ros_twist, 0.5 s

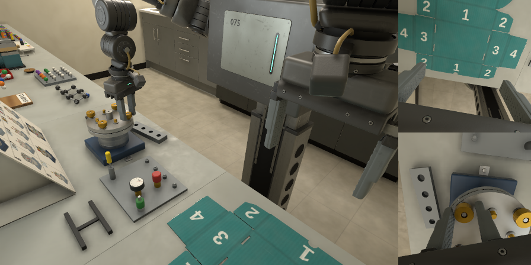R 406 -239 136, 0 0 -100, 93 37 0, 31. L 424 346 323, 0 0 -100, 0 -100 0, 110. Base. Camera 697 438 517, -56 -63 -53, -76 65 3

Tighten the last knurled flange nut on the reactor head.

right_twist: {linear: {x: 0.000, y: 0.000, z: 0.000}, angular: {x: 0.00, y: 0.00, z: 1.37}}
right_gripper: {position: 0.000}
left_twist: {linear: {x: 0.000, y: 0.000, z: 0.000}, angular: {x: 0.00, y: 0.00, z: 0.00}}
left_gripper: {position: 0.110}
cmd_vel: {linear: {x: 0.000, y: 0.000}, angular: {z: 0.000}}
